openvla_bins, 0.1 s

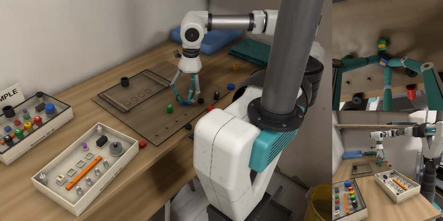R 85 -40 1114, 0 77 64, 100 -6 8, 13, tips 0 -24 200, 6 4 199, -6 4 198. Base. Camera 711, 0 -77 -64

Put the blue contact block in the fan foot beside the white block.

128 128 128 128 128 128 12 128 129 128 128 128 128 128 128 128 128 128 128
